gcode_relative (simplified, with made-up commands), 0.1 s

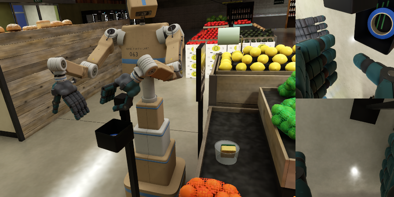R 662 -242 237, 0 0 -100, 0 100 0, 156, tips 0 -96 181, 43 93 184, 14 93 184, -14 93 184, -43 93 184. L 678 59 314, 8 -73 -68, 13 69 -72, 34, tips 0 31 180, 43 -28 183, 14 -28 183, -14 -28 183, -43 -28 183. Camera 1535 582 706, -87 -34 -36, -33 94 -8

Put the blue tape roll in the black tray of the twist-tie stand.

M2
